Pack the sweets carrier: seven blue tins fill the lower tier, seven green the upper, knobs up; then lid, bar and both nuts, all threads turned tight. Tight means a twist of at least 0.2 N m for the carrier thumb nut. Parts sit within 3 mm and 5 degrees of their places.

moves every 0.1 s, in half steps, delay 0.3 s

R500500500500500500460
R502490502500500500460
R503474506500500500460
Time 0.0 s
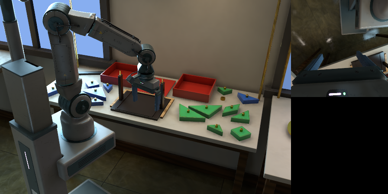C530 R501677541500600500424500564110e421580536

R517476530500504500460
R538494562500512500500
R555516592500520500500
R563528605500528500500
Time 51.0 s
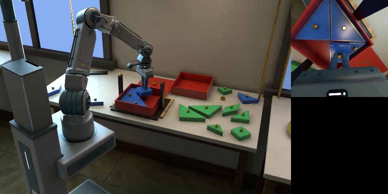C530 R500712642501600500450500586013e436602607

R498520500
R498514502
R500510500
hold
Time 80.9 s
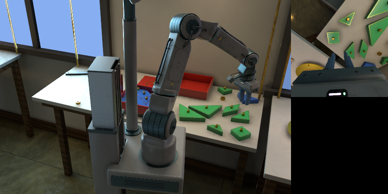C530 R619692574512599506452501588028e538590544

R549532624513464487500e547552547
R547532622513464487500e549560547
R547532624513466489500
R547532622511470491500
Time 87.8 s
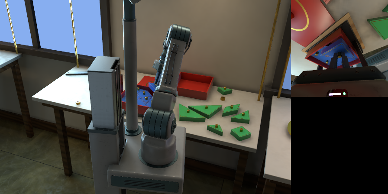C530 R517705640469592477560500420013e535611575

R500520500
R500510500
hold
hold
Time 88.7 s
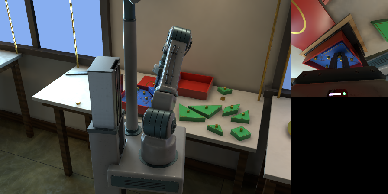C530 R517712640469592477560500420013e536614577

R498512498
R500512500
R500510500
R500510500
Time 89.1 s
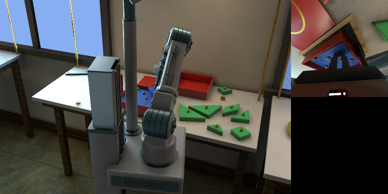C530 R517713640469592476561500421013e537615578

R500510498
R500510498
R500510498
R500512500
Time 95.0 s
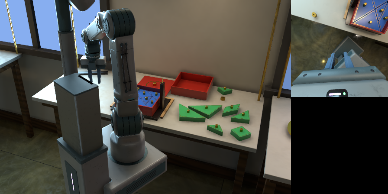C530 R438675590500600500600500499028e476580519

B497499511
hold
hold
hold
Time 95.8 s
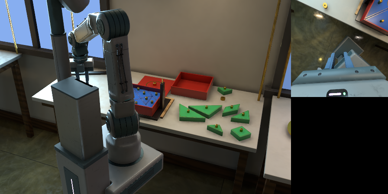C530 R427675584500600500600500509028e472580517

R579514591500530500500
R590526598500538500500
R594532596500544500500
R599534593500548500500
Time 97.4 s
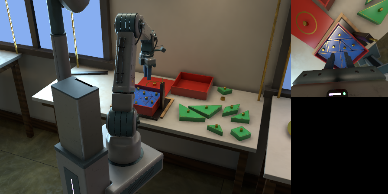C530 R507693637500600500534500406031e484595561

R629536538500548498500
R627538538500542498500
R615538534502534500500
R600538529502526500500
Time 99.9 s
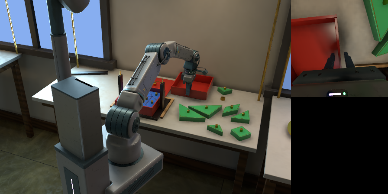C530 R564726654501600500463500407031e514636588

hold
hold
hold
hold
hold
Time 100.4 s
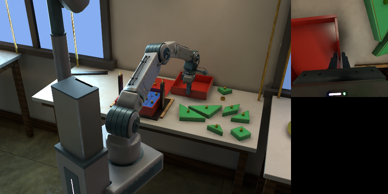C530 R564726654501600500463500407006e514636588

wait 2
R500476498e490490499
R498450500
R488420503
R477400504
R457402506
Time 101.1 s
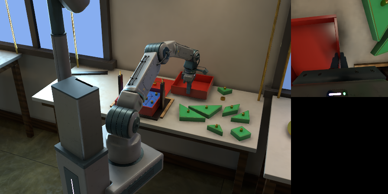C530 R564723653500600499463499407006e513636588

R435418507
R412448511
R398474511
R392498511
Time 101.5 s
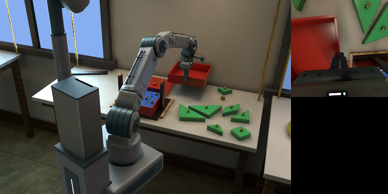C530 R557704655500600499463500407006e509627585

R392510509e434474495
R393518501502502500500e434474493
R394520493
R398516479
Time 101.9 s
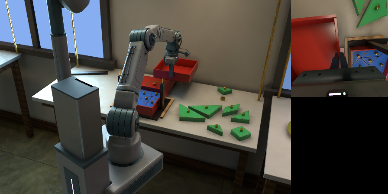C530 R535700657500600499463499407006e497618583

R403514464
R414510443
R428506424
R443500410e467444436
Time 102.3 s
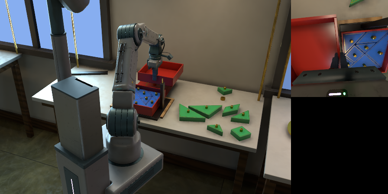C530 R513704654500600500462500407006e483612580

R454498401
R458498399
R462498399
R462496401
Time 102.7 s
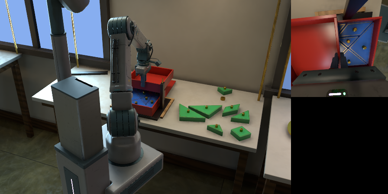C530 R498706638500600500462500407006e475601569

R464496408
R473498429
R483498454
R492498479
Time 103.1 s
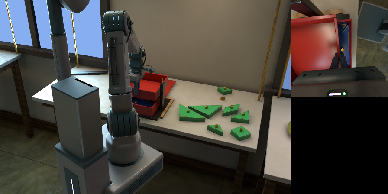C530 R489706616500600500462500407006e472590553

R497498494
hold
hold
hold
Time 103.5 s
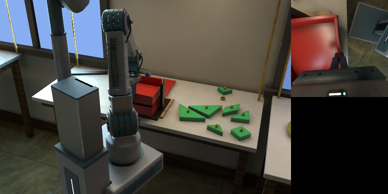C530 R485706607500600500462500407006e472587545

R502502500504500498500
R502506500
R502508500504500498500
R502510500
R500510500
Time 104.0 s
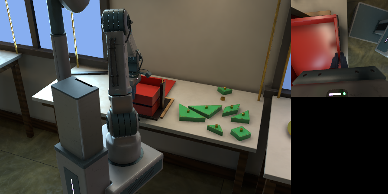C530 R485706607500600500462500407006e472587545

R500510500
R502506500
R502502500
R500498500502500500500
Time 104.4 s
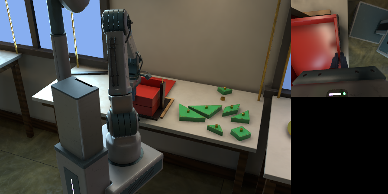C530 R485709607501600501462501407006e472587546

hold
hold
hold
hold
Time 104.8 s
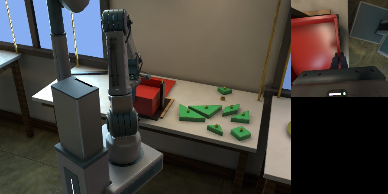C530 R485709607501600502462502407006e472587546

hold
R502498500500500500522
R502500500498500500500
hold
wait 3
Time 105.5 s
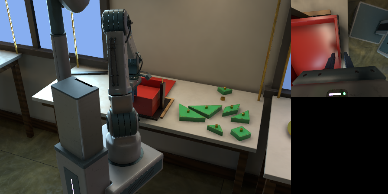C530 R486709607501600501462501407028e472587547

R500478500
R504452498498500500500
R515426490
R529414477
R551436457500504500500
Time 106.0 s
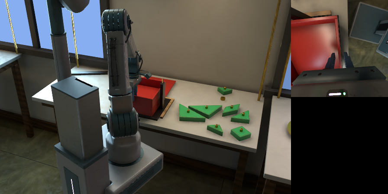C530 R486706607501600501462501407028e472587545

R573472439500510500500
R595508440500520500500
R606530451498530500500
R615540474498536502500
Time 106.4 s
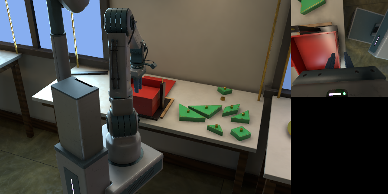C530 R494692600501600500461501408028e476582532

R619542498500538500500
R621540519500538500500e525530591
R617540531498534500500
R614540540500526498500
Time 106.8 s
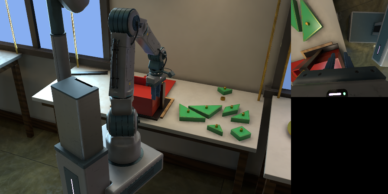C530 R517698592500600500441500420028e481582532

R612542542500516498500
R600542539
R583542535
R550536521
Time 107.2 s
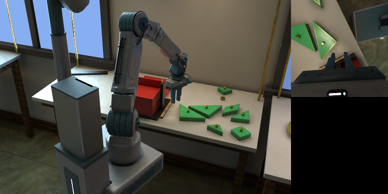C530 R543706598500600499424500435028e489590552

R521530510
R504518504
R500506502502500500500
hold
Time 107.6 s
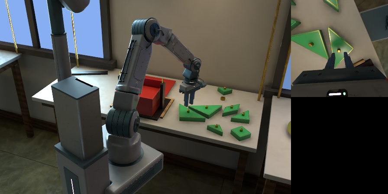C530 R558715603500600499423499436028e500601564

hold
R500512500
R500526500500500498500e501510514
R498534500e502514518
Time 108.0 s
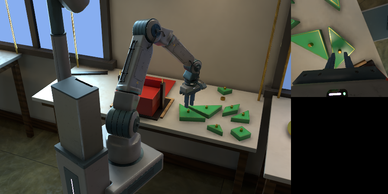C530 R558717603500600499423500436028e502602565

R498532502e506514515
R500524500e507512509
R500516500e506508505
R500506500502500500500e502502502
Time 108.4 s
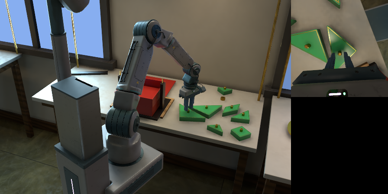C530 R558722604501600499423500436028e502604568

R500502498
hold
hold
R500500500500500500472
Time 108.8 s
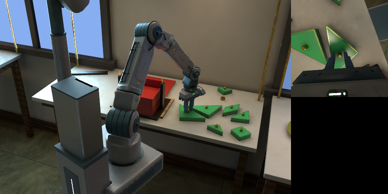C530 R558725604501600500423501436028e503606569

hold
hold
hold
hold
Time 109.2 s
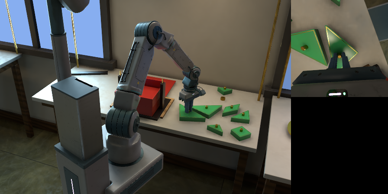C530 R558725603501600500423501436013e503605569

hold
R500474500
R498442500
R492404497
R483380490500506500500
R468380481500528500500
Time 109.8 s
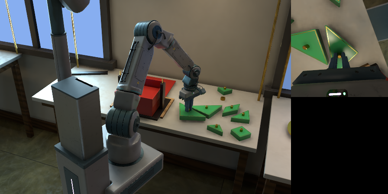C530 R558722604501600500423501436013e503605568

R455400473500556500500e440454439
R445434468500578502500e441464450
R439460467500592502500
R439478471498596500500
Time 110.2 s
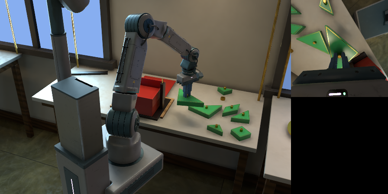C530 R553698601501600501415502448013e494594556

R440488478498596500500
R439492488500596502500
R440490496500598502500
R439488504500598500500e466494480
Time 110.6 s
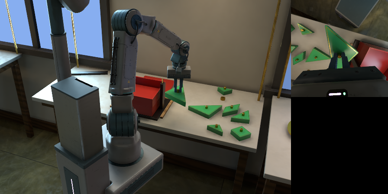C530 R540690595502600500401502513013e483587545

R440490512500596500500
R440490518500596502500
R441488522500598502500
R437488529500598500500e455506503
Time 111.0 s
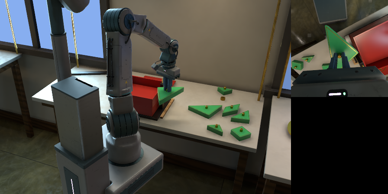C530 R527688595501600500435501576013e476584539

R430488537500594500500e444510512
R416488551500580500500
R407492563500562500500
R405508562500534500500
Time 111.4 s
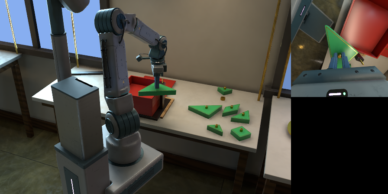C530 R513685600501600500502500600013e468584538

R416526553
R448538533
R480538514
R498524502
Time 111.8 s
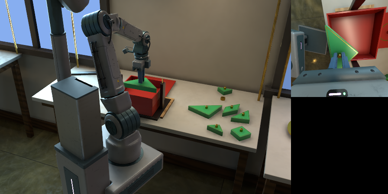C530 R494686613501600499539500592013e455589544

hold
hold
hold
R500504498
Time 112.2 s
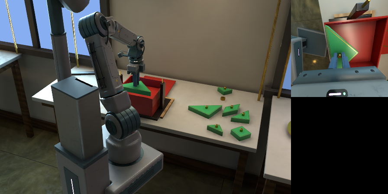C530 R489692616501600500538500592013e450592549

R500510496
R500522496
R500532498
R500532500
R502528500500502500500e490514517
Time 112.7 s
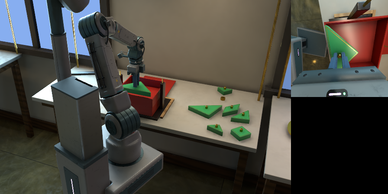C530 R489693616501600500538500592013e450592549

R500526498
R498526498
R498524500
R500520500
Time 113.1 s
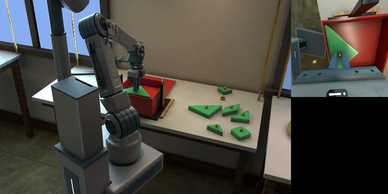C530 R489700616501600500539500592013e449595553

R500514498
R500508498
hold
R500500500
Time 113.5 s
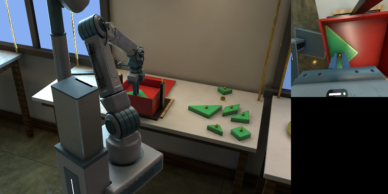C530 R489705616501600499539500592013e448597555

R500500500
hold
R500502500500500500515
hold
R500500500
hold
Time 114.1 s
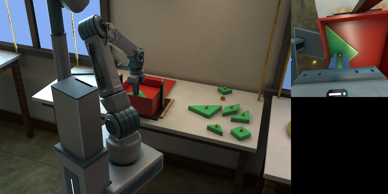C530 R489707616501600500539500592013e448597556

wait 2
R502478500
R508454499
R528442485500504500500
R554444467500506500500
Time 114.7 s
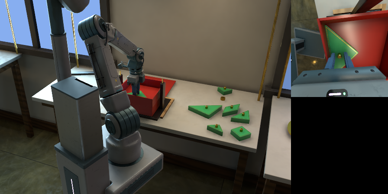C530 R489707616501600500539500592028e448597556

R582466450500508500500
R601490440500510500500e541484490
R614508450500512500500e541498516
R621514462500514500500
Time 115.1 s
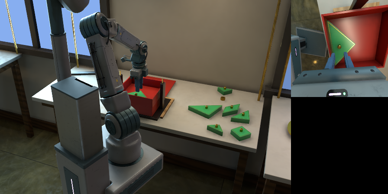C530 R495696612501600500541500591028e452592549

R625518481500516500500
R625518497500516500500
R626518511500516498500
R626518523500516498500
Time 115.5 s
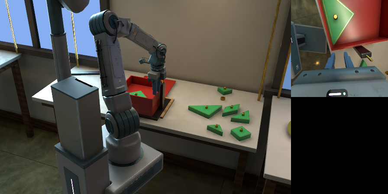C530 R519696601500600500549500587028e462591551

R623518531500514500500
R621520535500514500500
R621524537500514498500e582568561
R617530536502512498500e585574553
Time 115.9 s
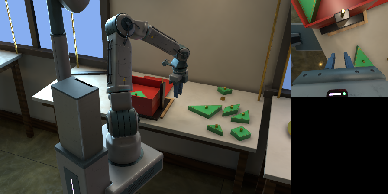C530 R546700602500600500559500580028e476599567

R603544533502510498500
R584554527502508498500
R548550517
R517540510
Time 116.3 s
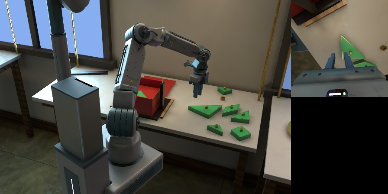C530 R572705610500600499567500574028e495614581

R502520504
hold
R498500500500502500500
hold
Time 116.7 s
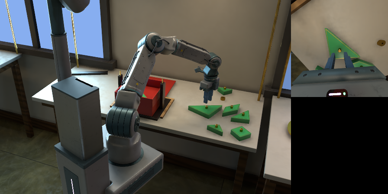C530 R584716613501600500570500572028e506625585

R500500502500500500500
R500502500
R500512500
R498524500
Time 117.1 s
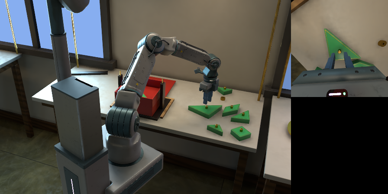C530 R584717613501600500570500571028e506625585

R500534500
R500534500
R500526500
R500516500
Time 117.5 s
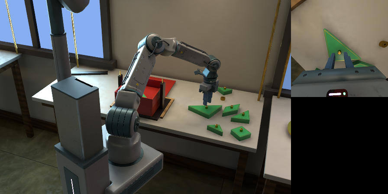C530 R584719613501600500570500571028e507627586

hold
hold
hold
R500500500500500500472
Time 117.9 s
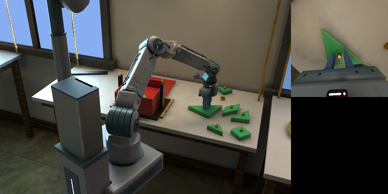C530 R584725613501600500570500572028e508629587

hold
hold
hold
hold
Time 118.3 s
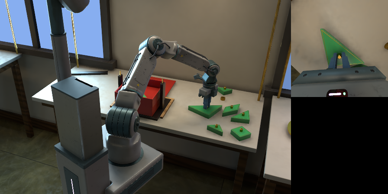C530 R584725613501600500570500571013e508629587

hold
R500474500
R498446504
R489410509e475464485
R472388515e462454482
R447386529e448450480
